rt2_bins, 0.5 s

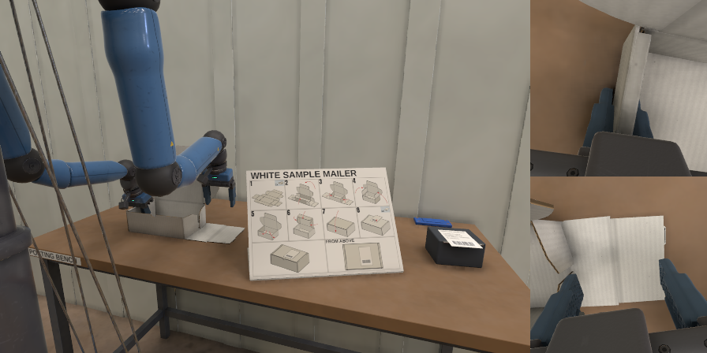R 498 -208 972, 25 4 -97, 3 -100 -4, 80. L 528 121 871, 35 -2 -94, -7 -100 0, 14. Base. Camera -478 -611 1296, 95 23 -22, 24 -97 -1

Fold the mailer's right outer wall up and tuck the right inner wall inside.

0 126 102 61 130 127 114 38 128 128 128 128 128 128 224 128 128 128
